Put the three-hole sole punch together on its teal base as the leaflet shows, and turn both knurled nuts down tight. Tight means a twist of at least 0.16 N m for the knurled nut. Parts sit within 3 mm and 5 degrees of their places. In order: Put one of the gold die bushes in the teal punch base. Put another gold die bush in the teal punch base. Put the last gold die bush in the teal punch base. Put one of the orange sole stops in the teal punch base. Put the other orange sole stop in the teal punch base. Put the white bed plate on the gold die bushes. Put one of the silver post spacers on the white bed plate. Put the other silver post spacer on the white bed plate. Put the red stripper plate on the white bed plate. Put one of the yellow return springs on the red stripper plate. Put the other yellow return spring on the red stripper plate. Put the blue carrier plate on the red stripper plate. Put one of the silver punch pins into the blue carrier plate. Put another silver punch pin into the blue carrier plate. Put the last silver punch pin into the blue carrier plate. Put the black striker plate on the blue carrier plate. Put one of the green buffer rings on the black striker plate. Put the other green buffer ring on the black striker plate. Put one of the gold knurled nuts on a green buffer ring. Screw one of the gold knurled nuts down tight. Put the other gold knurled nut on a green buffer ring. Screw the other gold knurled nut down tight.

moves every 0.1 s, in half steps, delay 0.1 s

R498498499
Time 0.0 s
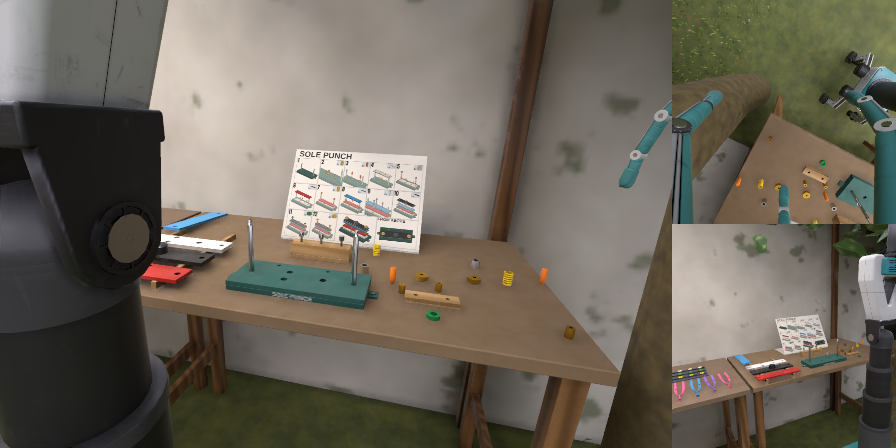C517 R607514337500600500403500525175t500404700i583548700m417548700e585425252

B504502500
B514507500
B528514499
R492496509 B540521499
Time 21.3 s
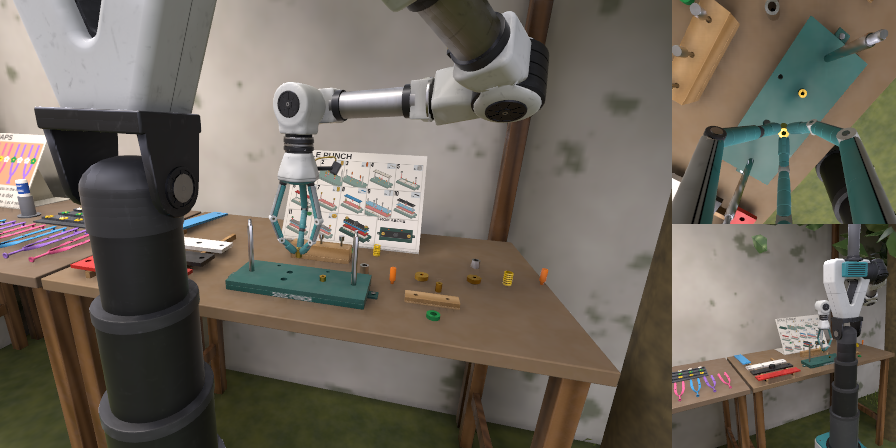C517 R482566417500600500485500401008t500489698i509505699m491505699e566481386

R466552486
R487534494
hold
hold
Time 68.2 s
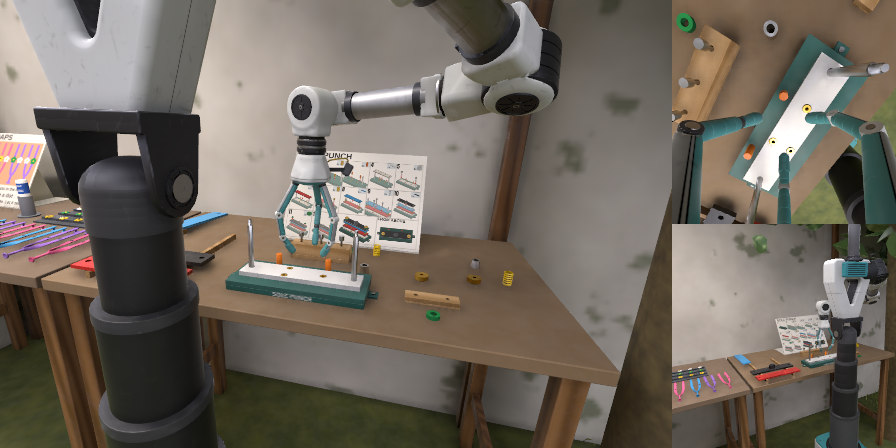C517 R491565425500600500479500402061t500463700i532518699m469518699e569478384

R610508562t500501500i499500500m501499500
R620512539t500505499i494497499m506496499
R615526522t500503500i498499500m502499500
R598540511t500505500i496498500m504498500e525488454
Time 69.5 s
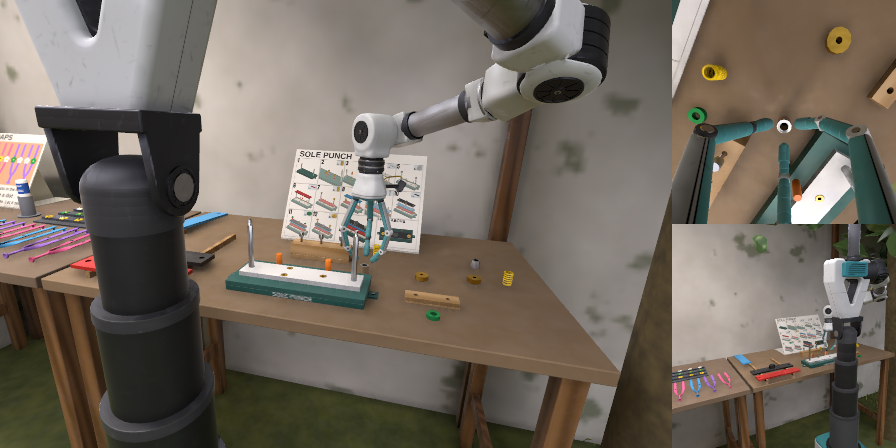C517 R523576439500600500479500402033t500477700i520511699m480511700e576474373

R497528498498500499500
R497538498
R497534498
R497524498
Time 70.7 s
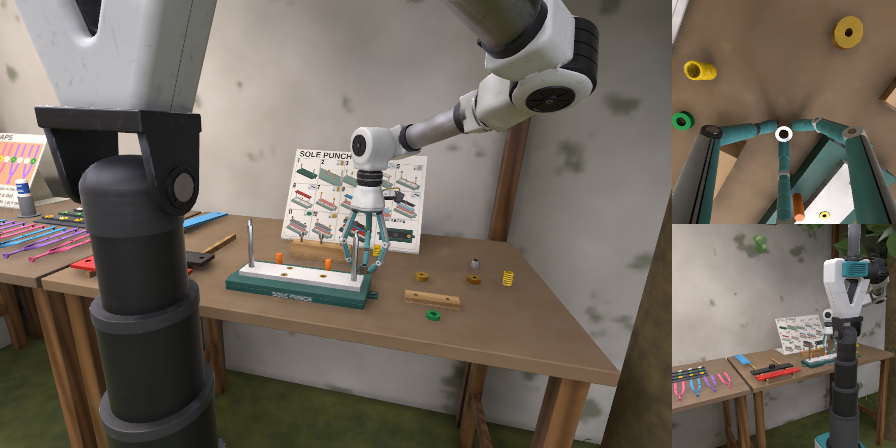C517 R523583438500600500479500402021t500484700i515509699m486508700e574478374

Rt500503499i497498499m503498499
Rt500508496i491494496m510494495
Rt500513494i484491493m516490492
Rt500514495i482490493m518489492
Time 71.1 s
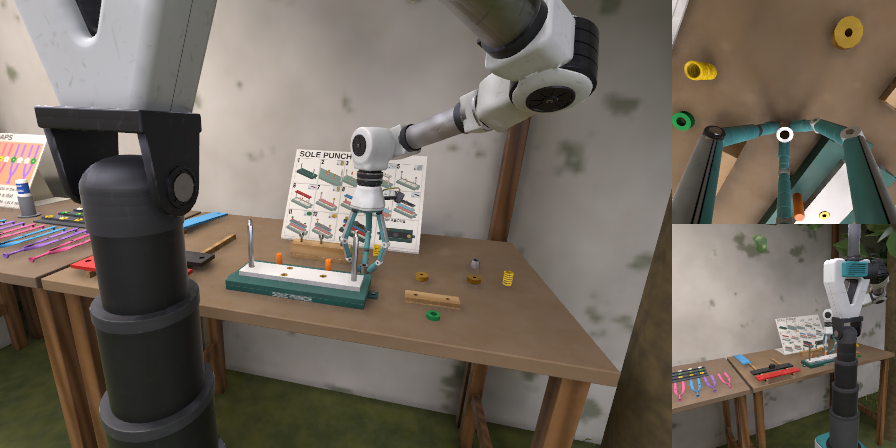C517 R523583438500600500479500402017t500486699i514508699m487508699e574478374

hold
hold
R491476499
R479452496
R450426489
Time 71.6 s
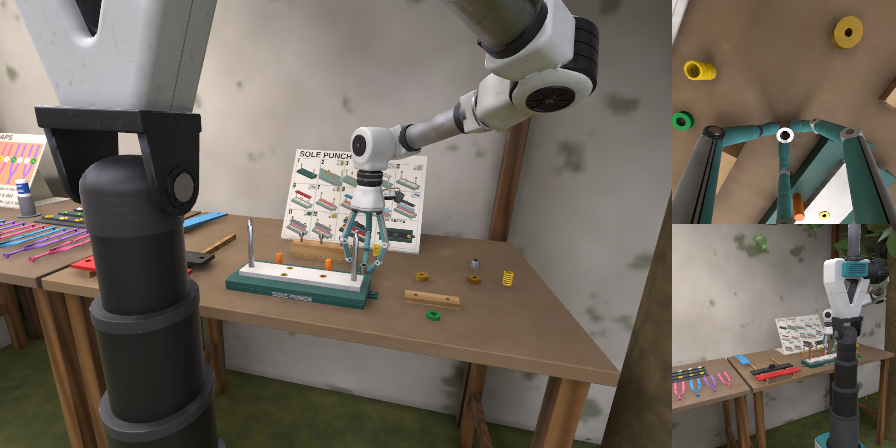C517 R522582438500600499479499402016t500487699i513508699m487507699e574478374

R418412483
R388406475
R370408473e475490558
R359414468
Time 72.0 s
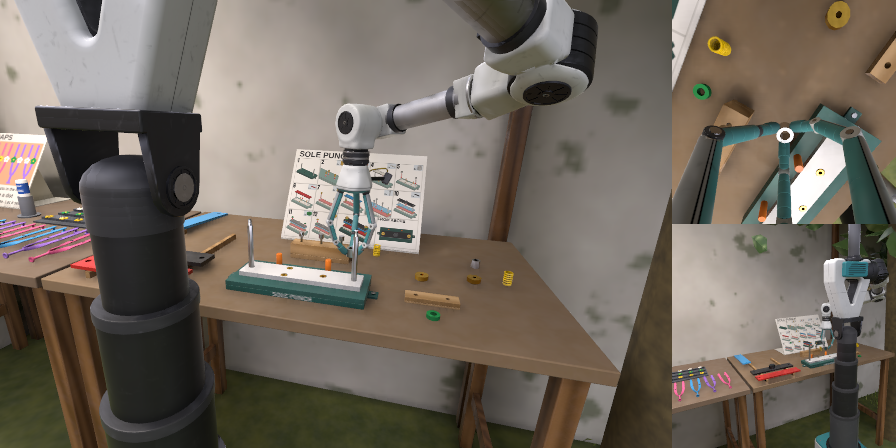C517 R511569436500600500479500402016t500487699i513508699m487507699e574475378

R356418469
R354422468500502500500t500512496i483492493
R354422468
R360428467
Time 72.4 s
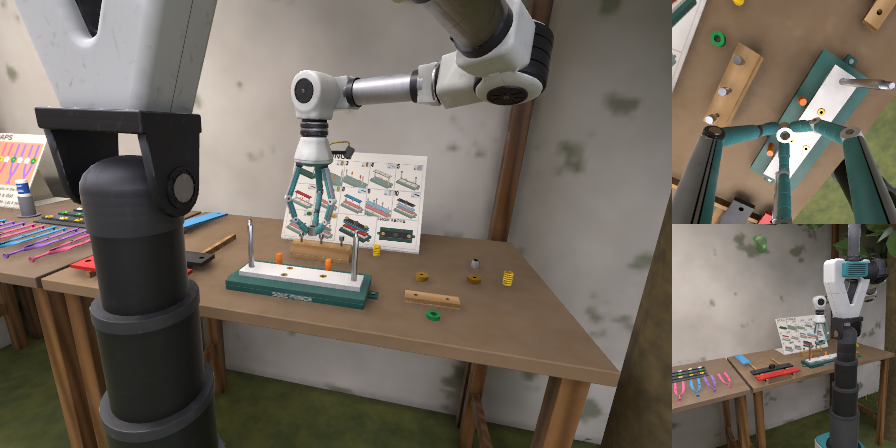C517 R488556431500600500479500402016t500487699i513508699m487507699e566475391

R366434468
R381448474
R403464478
R433488483
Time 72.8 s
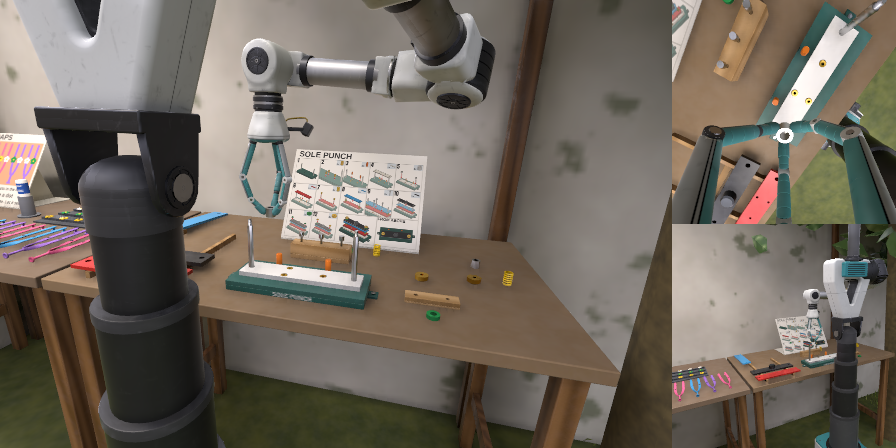C517 R466545426500600500478500402015t500487699i512508699m487507699e551477406

R460506488
R481512493
R492508497
hold
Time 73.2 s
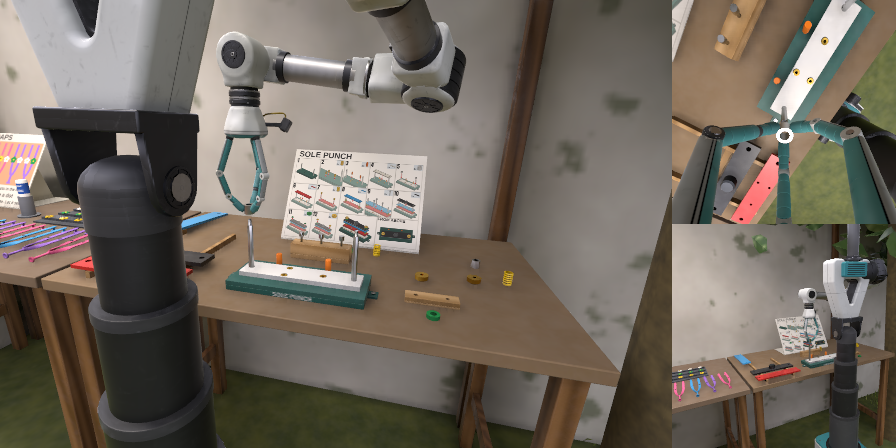C517 R457544424501600500478500402015t500487699i512508699m487507699e544478411

hold
hold
R498500499
R500506500
R500510500m519490492e508498495
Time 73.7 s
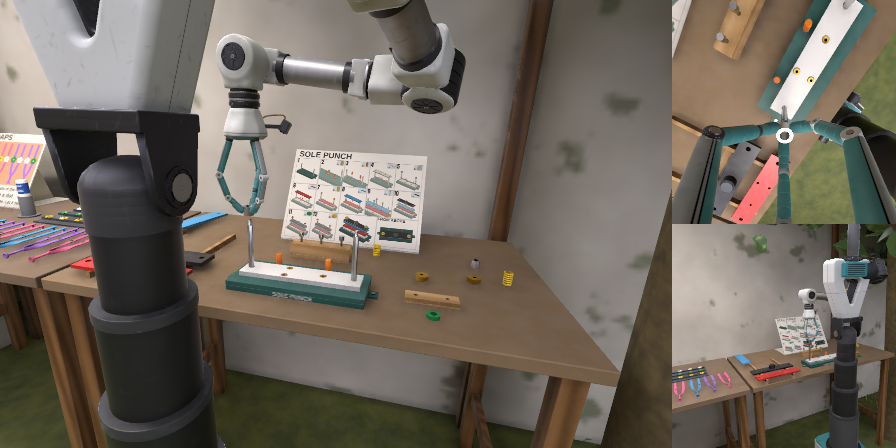C517 R457545424500600500478500402015t500487699i512508699m487507699e544479411

R500512500e508498495
R498512499
R497512498
R498512496
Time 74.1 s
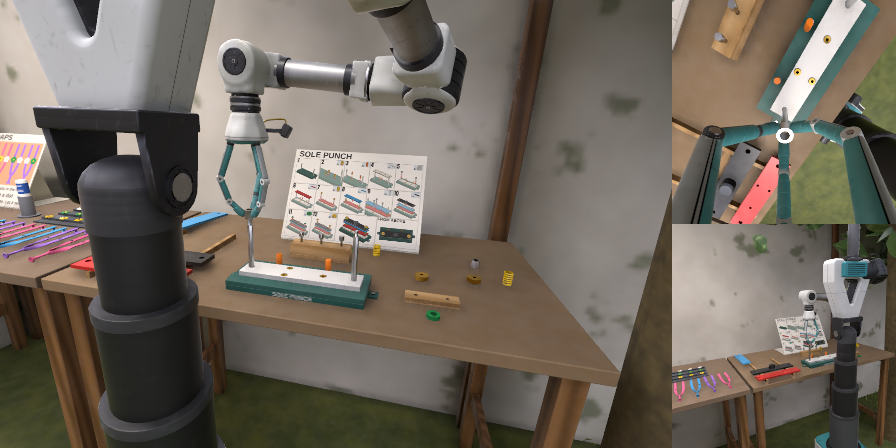C517 R457547425500600500478500402015t500487699i513508699m487507699e544479410

R498512499
R498512499
R498512499
R497512498
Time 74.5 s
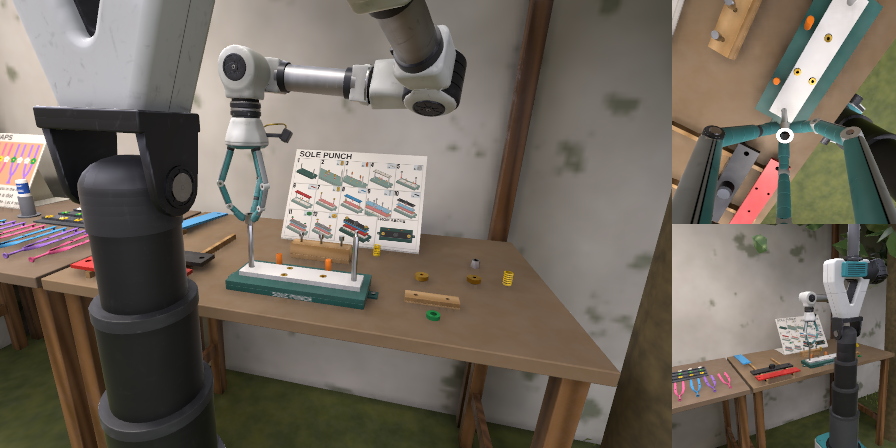C517 R457549424500600500478500402015t500487699i513508699m487507699e544480410

R497512498
R497510498
hold
hold
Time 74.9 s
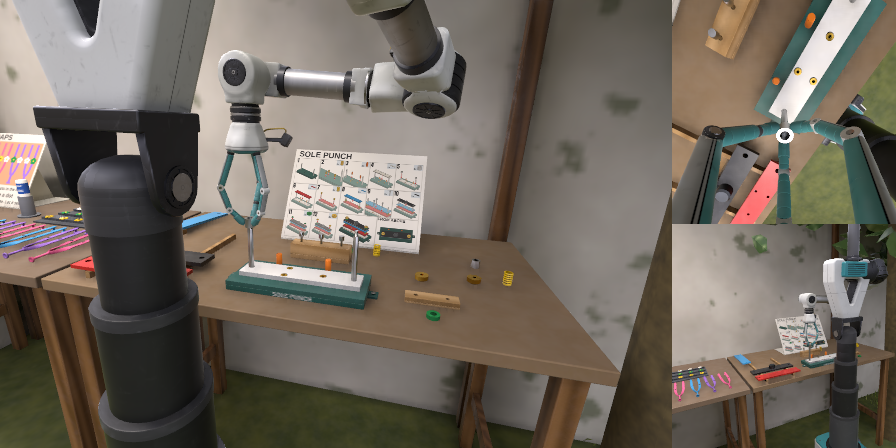C517 R457551424500600500478500402015t500487699i513508699m487507699e544481409

R498500499
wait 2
R498518499
R498540499
R498564499
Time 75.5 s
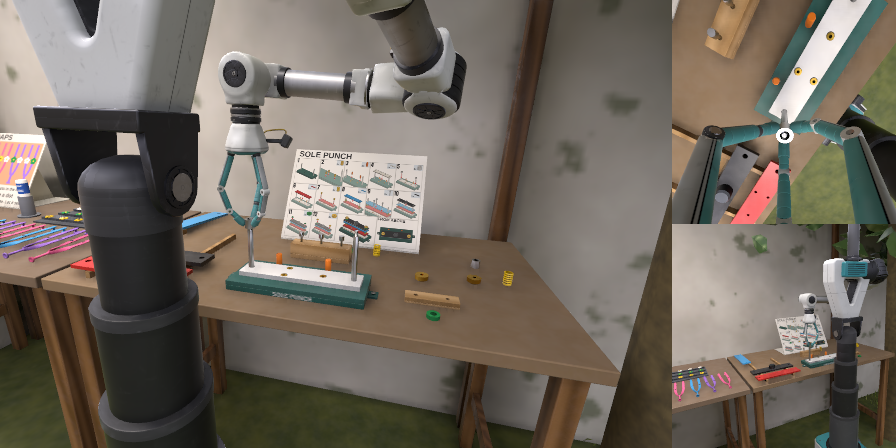C517 R457552424500600500478500402015t500487699i513508699m487507699e544481409

R498576499
R497582498
R497582498
R497570498t499511497m520490492
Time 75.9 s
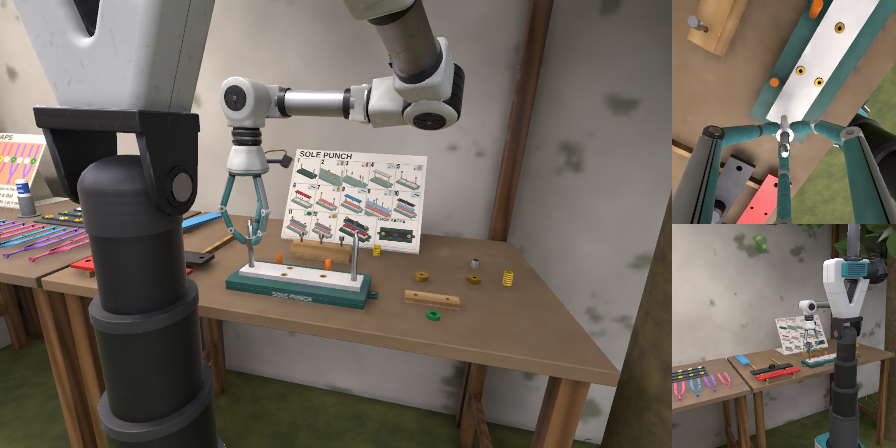C517 R457564424500600500478500402015t500487699i512508699m487507699e543487406

R498554499t499508497i487494495m515493494
R499532497t500503499i496498498m505498498
R498514499t500499500i501500500m499500500
Rt500499500i501501500m499500500
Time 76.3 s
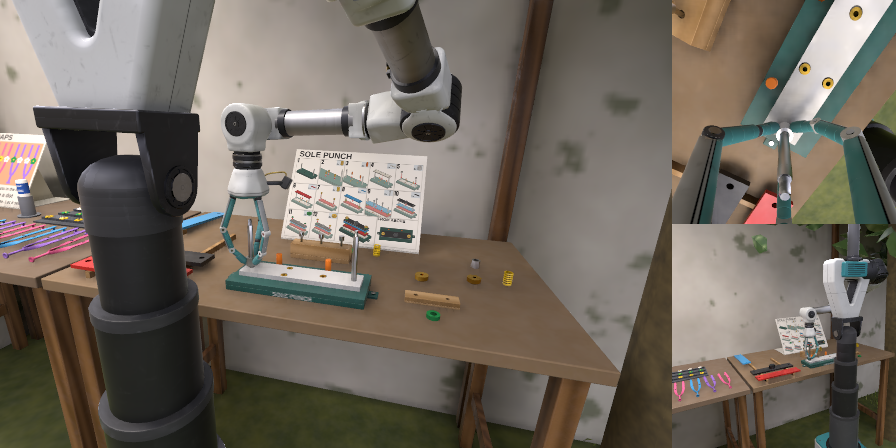C517 R457575424500600500478500402016t500487699i513508699m487508699e543491404

Rt500498500i501501500m499501500
Rt500498500i502501500m498501500
Rt500495500i504502500m496502500
Rm497502500
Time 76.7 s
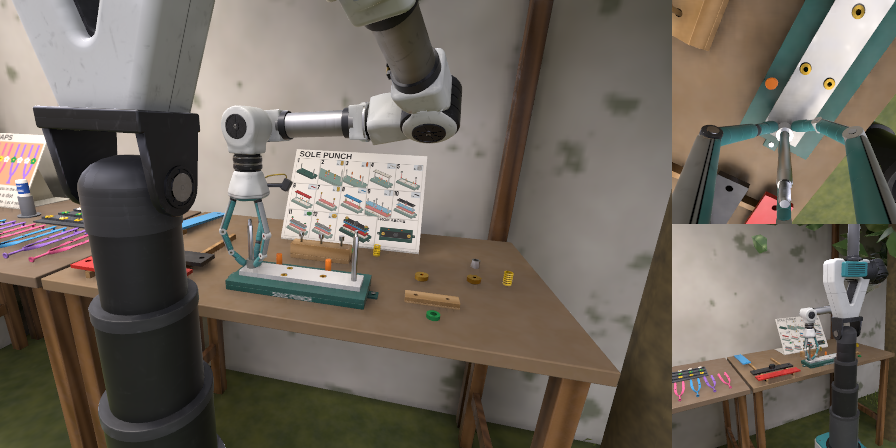C517 R457575424500600500478500402022t500484699i515510699m484509700e543491404

Rt500497500
Rt500498501
hold
Rt500499500
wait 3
R498476499
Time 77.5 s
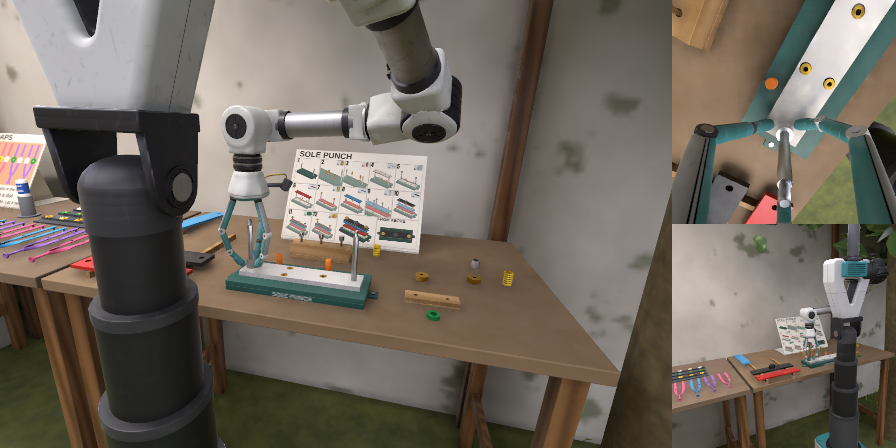C517 R457575424500600500478500402030t500478699i518511699m482511700e543491404

R498448499
R497406501
R496376500e513444528
R497366498
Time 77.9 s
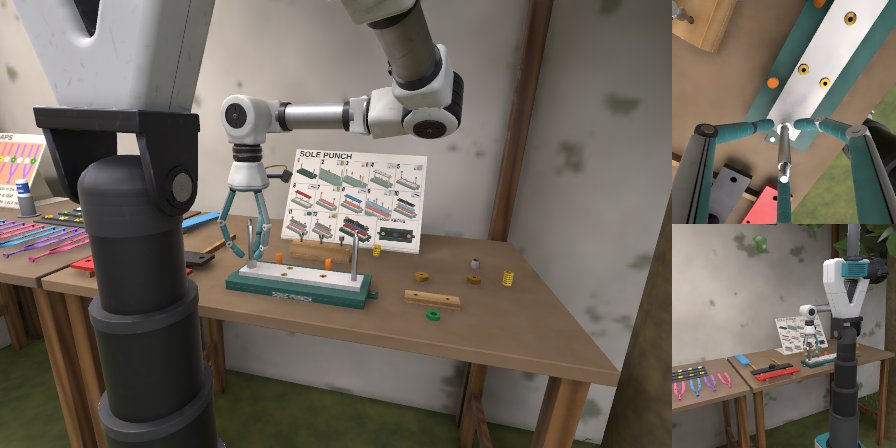C517 R457568425500600500478500402030t500478699i518511699m482511700e543489405

R504376498t500499500i501500500m499501500
R533404504
R568434513
R610466521m499500500
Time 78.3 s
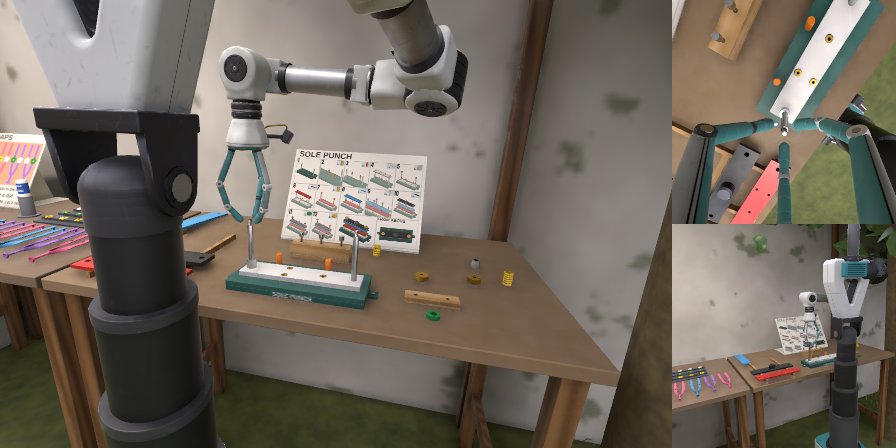C517 R458548425500600500479500402032t500478699i519511699m481511700e546479409

R639492525
R655512529
R661522530
R661526530
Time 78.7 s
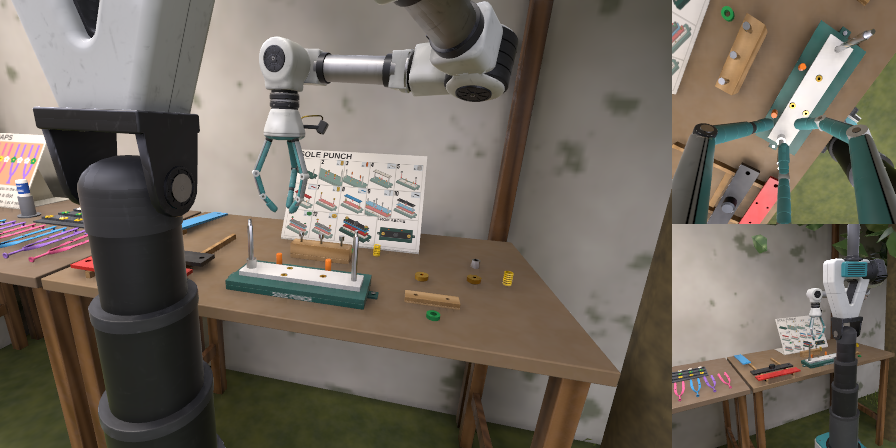C517 R479545429500600500478500402032t500477699i519511699m480511700e562473397

R661528530
R661528530
R661530530e551470409
R660530532
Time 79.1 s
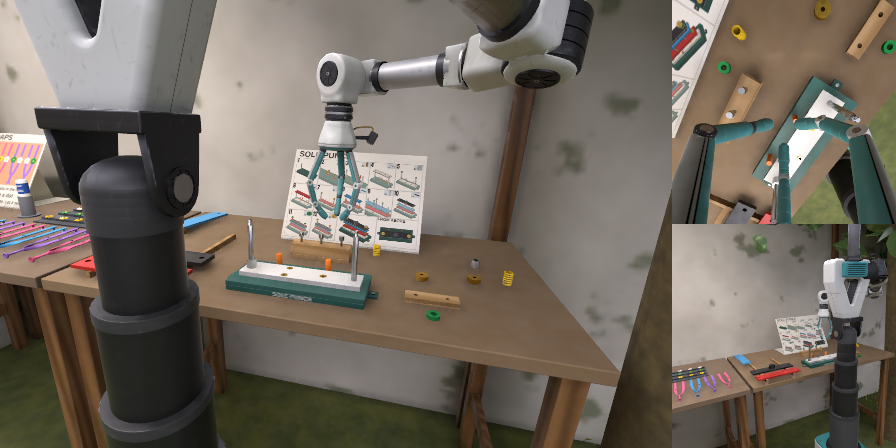C517 R507549434500600500479500402032t500477699i519511699m480511700e575469379

R660528532
R661528530
R661528530
R661528530
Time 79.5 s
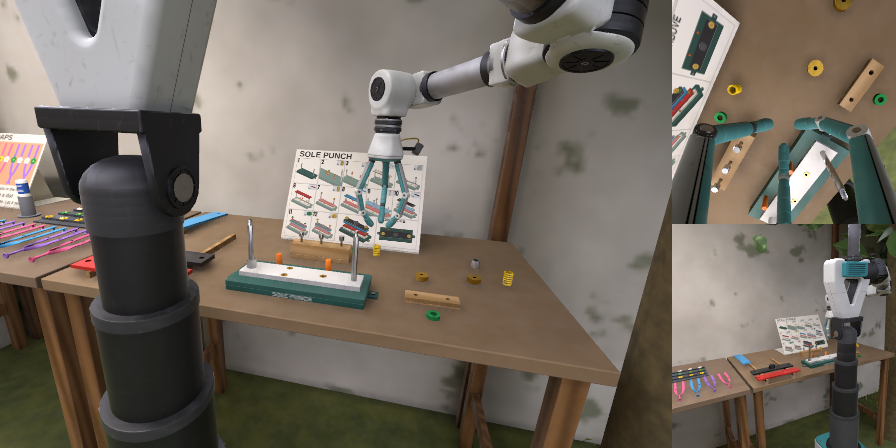C517 R537555441500600500478500402032t500477699i519511699m480511700e582464365

R661528530
R661528530
R660530529
R658534528
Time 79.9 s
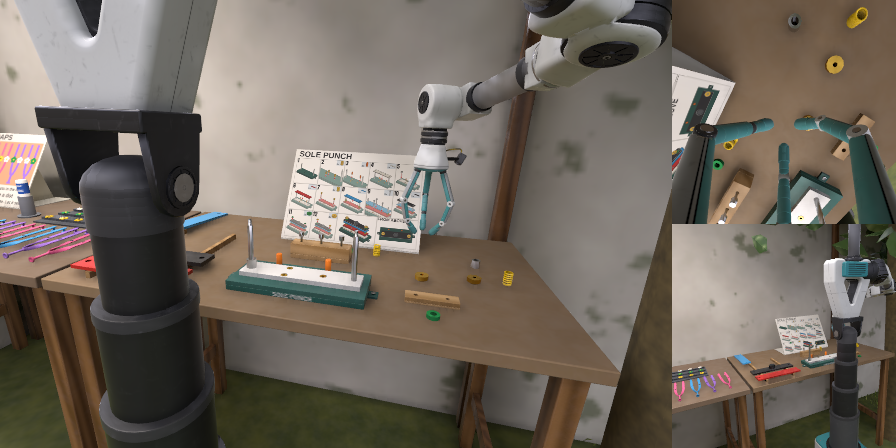C517 R561560446499600500479499402032t500477699i519511699m480511700e583464362

R652538529
R634546525
R610550521
R572552513
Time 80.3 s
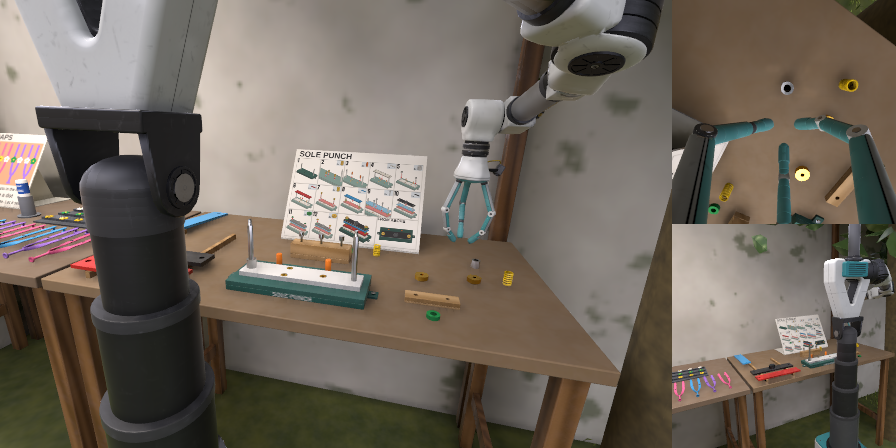C517 R587567451499600500478499402032t500477699i519511699m480511700e581467366

R539546506
R513532501
hold
hold
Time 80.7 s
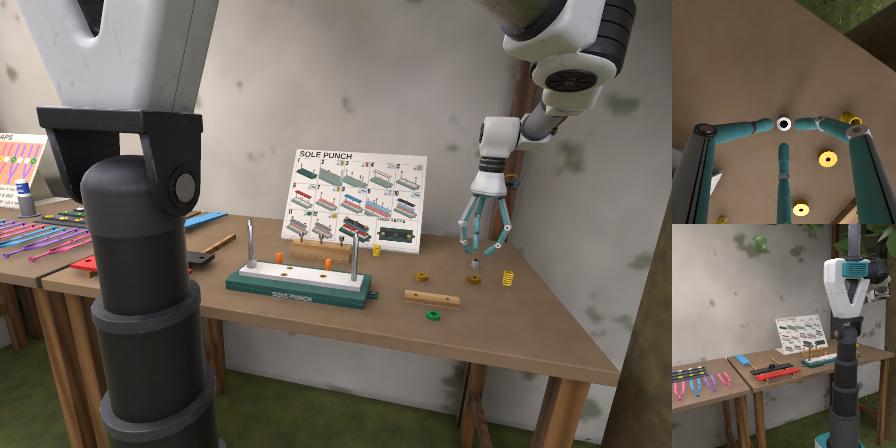C517 R597575453499600500478500402032t500477699i519511699m480511700e578471370

hold
hold
hold
hold
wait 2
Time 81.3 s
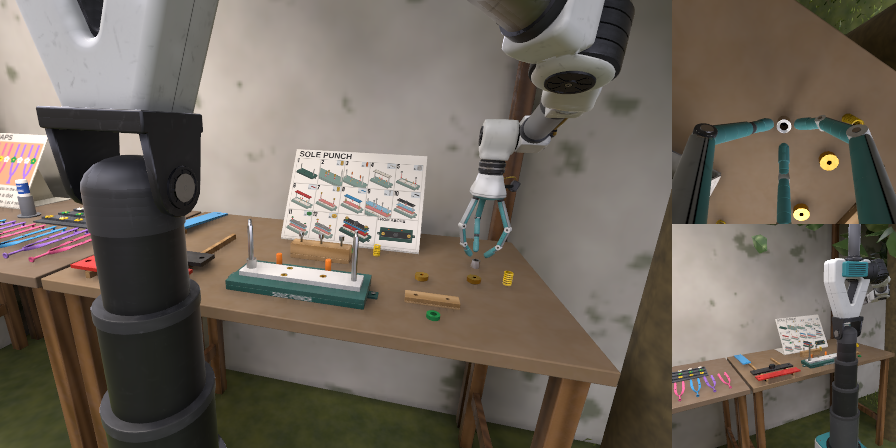C517 R598576453500600500478500402032t500477699i519511699m480511700e578471370

hold
R497510498
R497526498
R497536498
R497534498
R498522496
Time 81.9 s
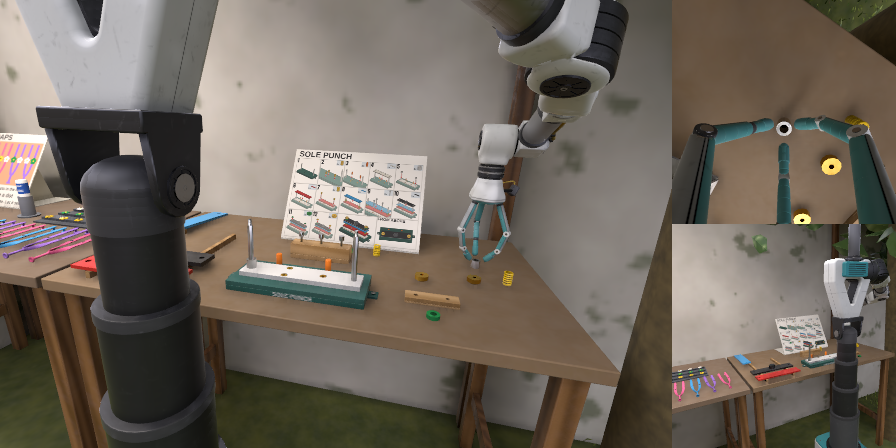C517 R597579453500600500479500402032t500477699i519511699m480511700e577473371

hold
R497500498
Rt500502500i499499500m503498500
Rt500504500i497498500m505497500
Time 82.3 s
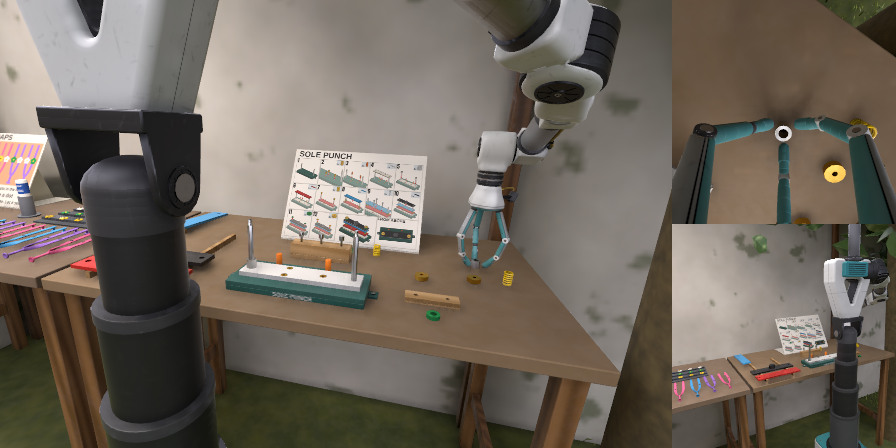C517 R597583452500600500478500402032t500477699i519511699m480511700e577475372

Rt500504500
Rt500504501i497498501m505497500
Rt500504501i497498501m505497500
Rt500505500i496498500m505497500
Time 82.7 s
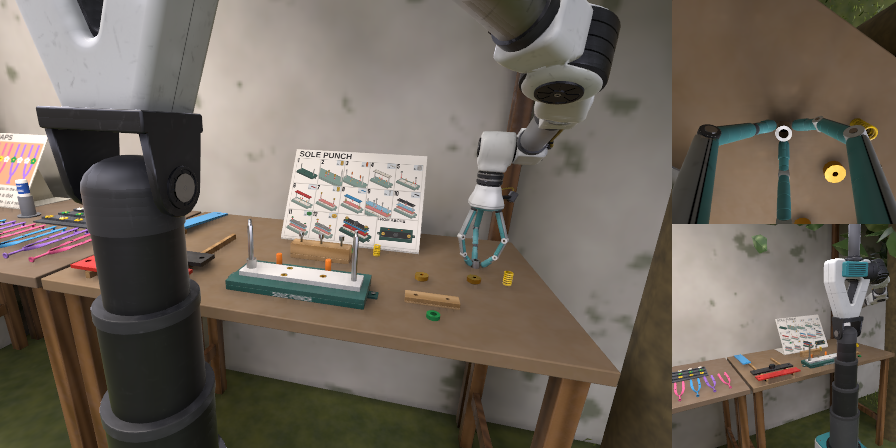C517 R597583453500600500478500402023t500482700i516509699m485508700e577475372

Rt500507500i495497500m501500500
Rt500505498i495497498m505497498
Rt500509496i489493495m512493495
Rt500510496i486491494m515491494
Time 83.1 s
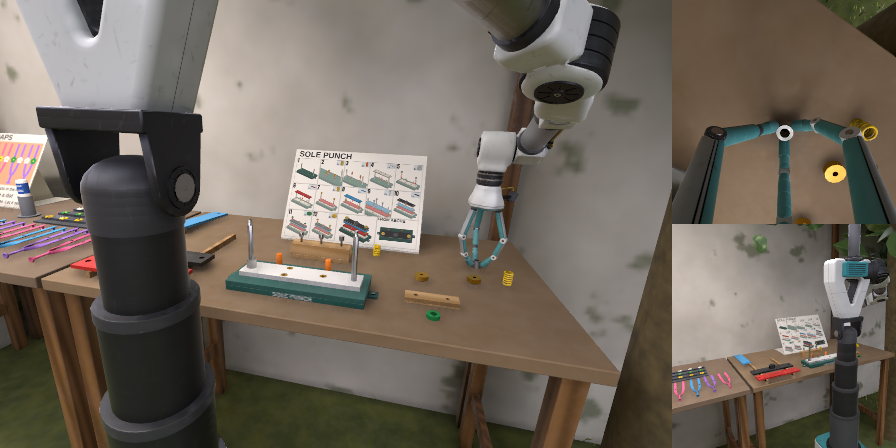C517 R597583453500600500478500402017t500486700i514509700m488507700e577475372

Ri487492495m513491495
Rt500510497
hold
Rm513492495
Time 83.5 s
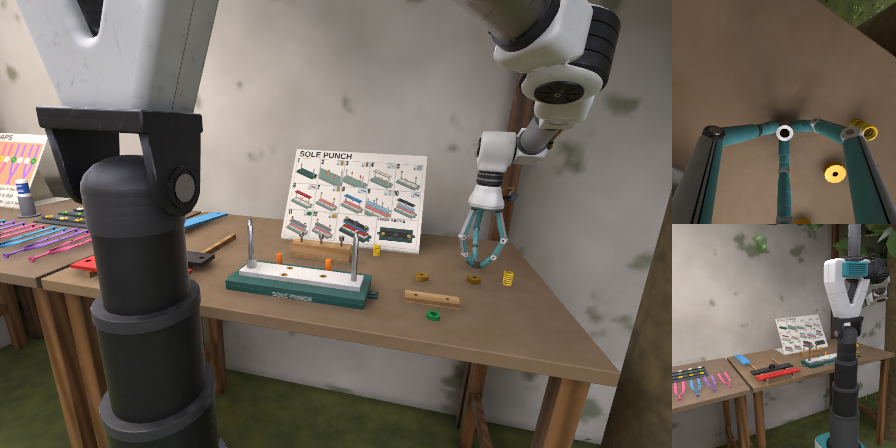C517 R597583453500600500478500402016t500486699i514508699m489507700e577475372

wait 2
R493476496
R482454491
R453432477
R422422462e534454448
R393422448
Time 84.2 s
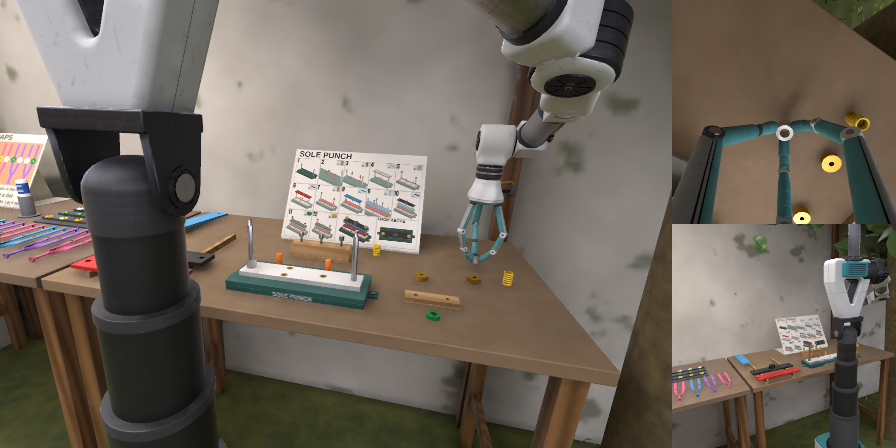C517 R595577451500600500478500402016t500486699i514508699m489507700e579472369

R377424440
R367432433t500512496i485491494m516491493
R362436433t500513495i483490493m517490492
R362440433t500514495i482489493m518489492
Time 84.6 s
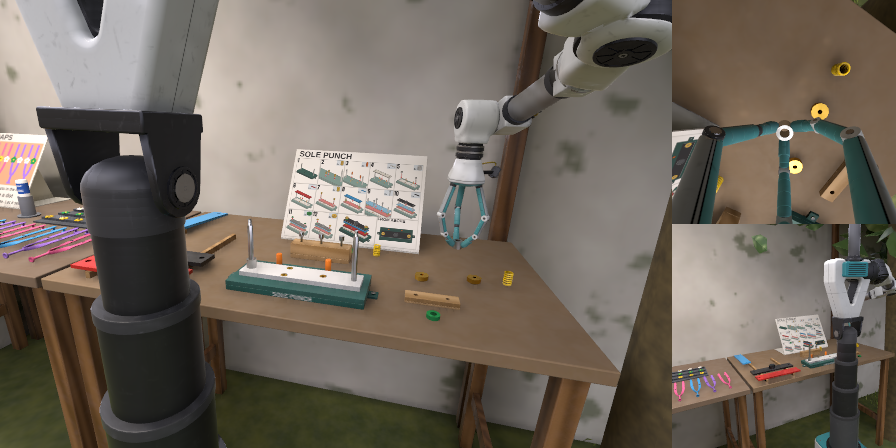C517 R574564441501600501478501402016t500486699i514508699m489507699e585463355

R361440432
R362440433
R361440432
R362442433
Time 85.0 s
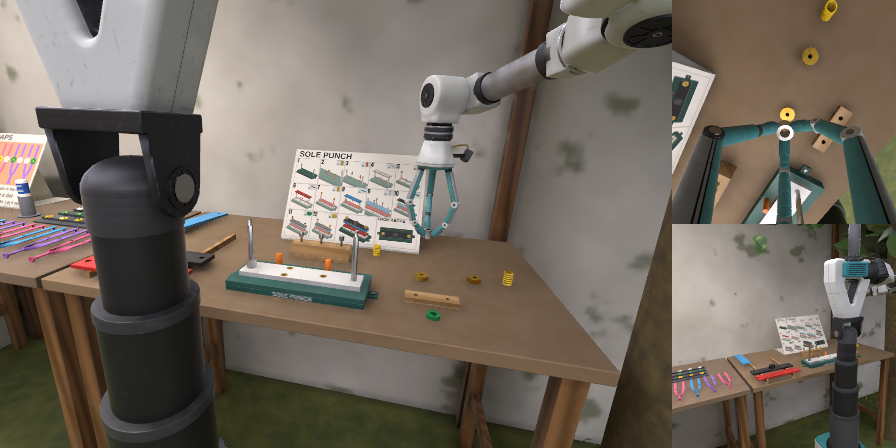C517 R554555431501600501478501402015t500486699i514508699m489507699e586460351

R362444433
R367448433
R374452438497502501500e496500528
R392462447
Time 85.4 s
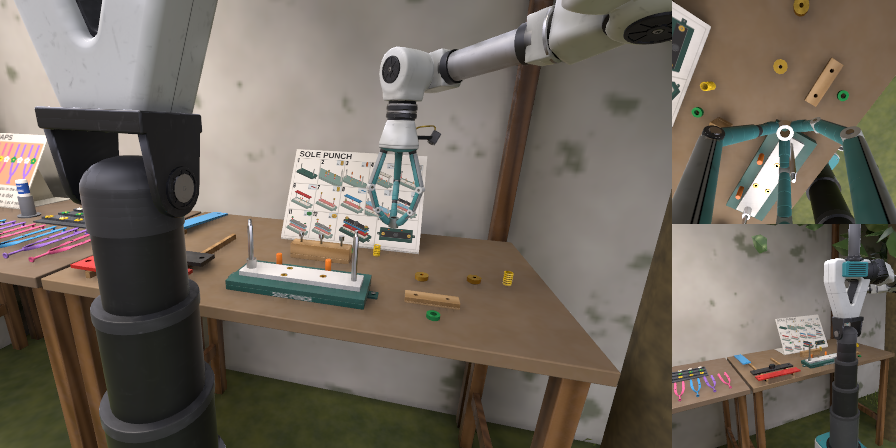C517 R532546420501600501478501402015t500486699i514508699m489507699e586460352

R409476456
R437496469
R461512480
R480514490499500502500
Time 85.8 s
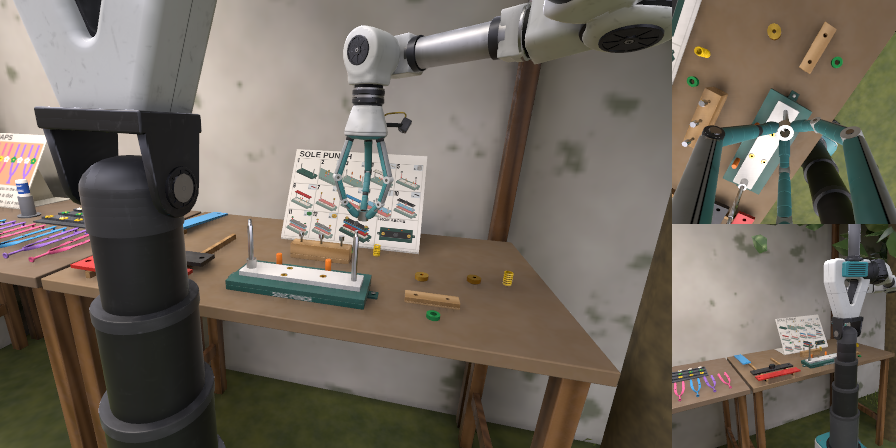C517 R516542412501600500478500403015t500486699i514508699m489507699e585461358

hold
R497502498
hold
Rt500513496i481490492
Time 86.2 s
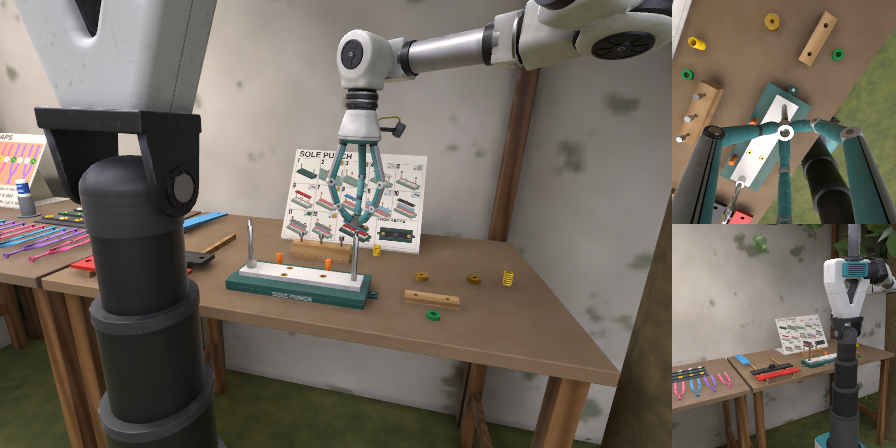C517 R514544411500600500478500403015t500486699i514508699m489507699e584462359

hold
hold
hold
R498500499
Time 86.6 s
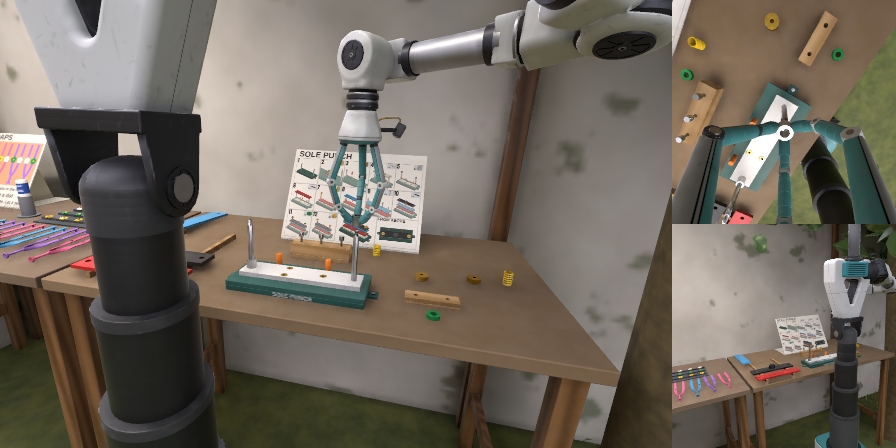C517 R514544411500600500478500403015t500486699i513508699m489507699e584462359

hold
hold
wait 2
R498502499
R498506499
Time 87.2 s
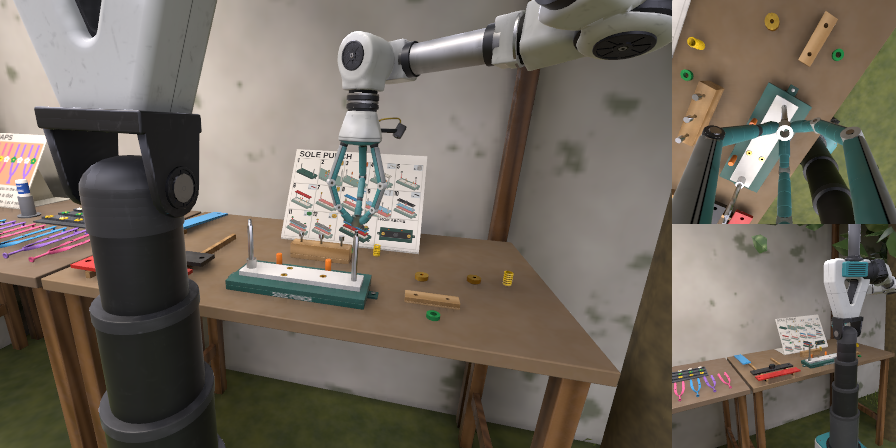C517 R514544411500600500478500403015t500486699i513508699m489507699e584463359

R497512498i482489493m517488493
R497512498
R496512500
R497512501
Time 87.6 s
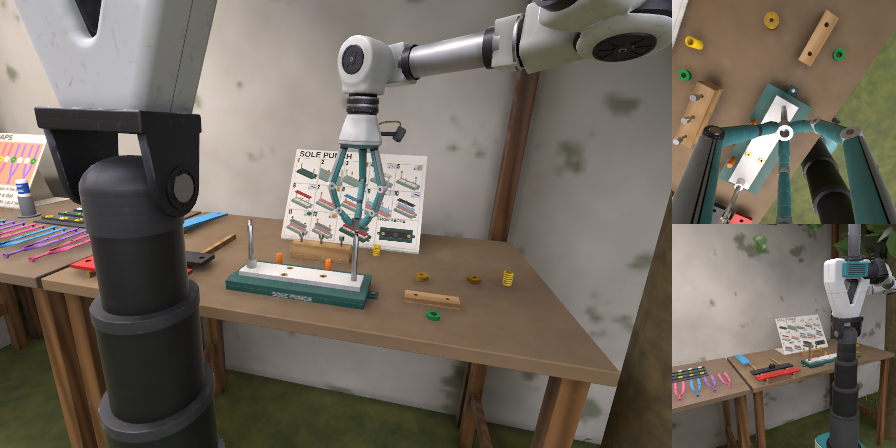C517 R514546411500600500478500403015t500486699i513508699m489506699e584463359

R498512499
R497512498
R497512498
R497512498
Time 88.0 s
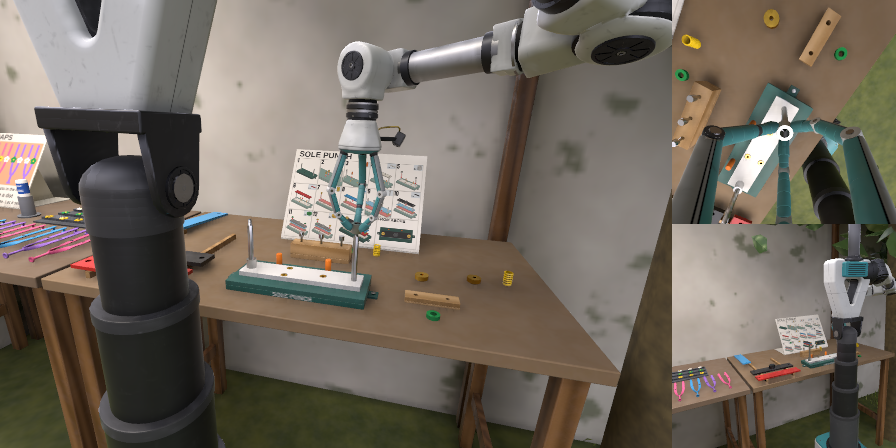C517 R514548411500600500478500403015t500486699i513508699m489506699e584464359

R498514499
R498512499
hold
R497502498
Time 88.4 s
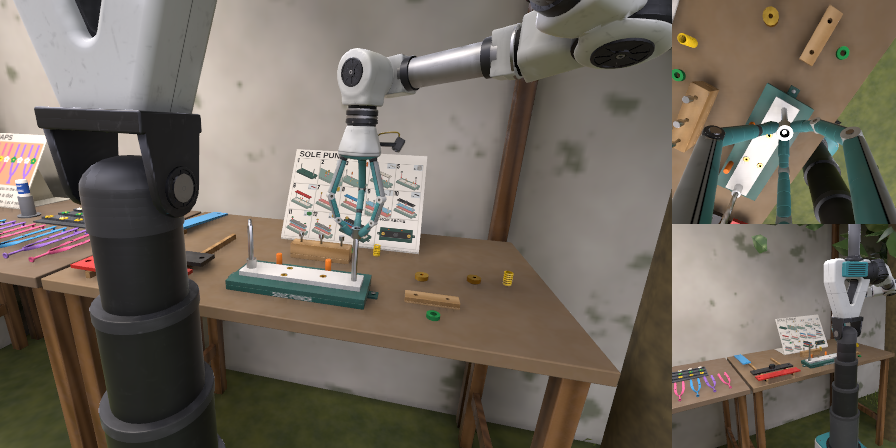C517 R514551411500600500478500403015t500486699i513508699m489506699e584465359

hold
Ri482488492m518490492
hold
hold
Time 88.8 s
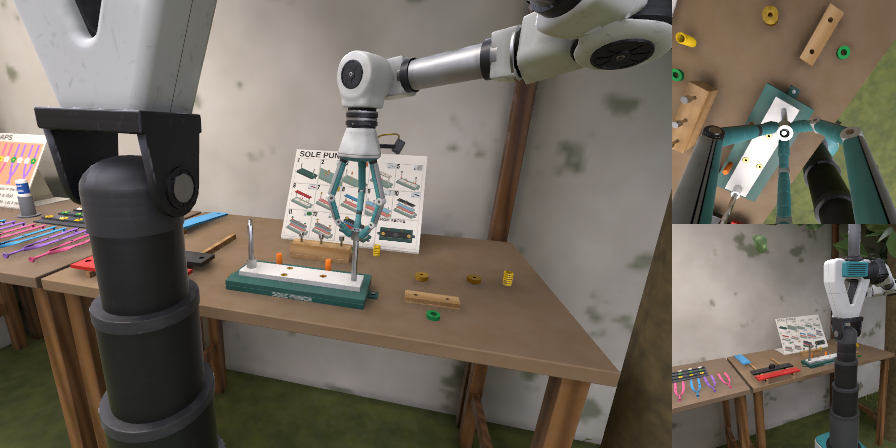C517 R514552411500600500478500403015t500486699i513508699m489507699e584465359

R497518501
R497540501
R497564498
R497576498t500509497i487492495m512492495
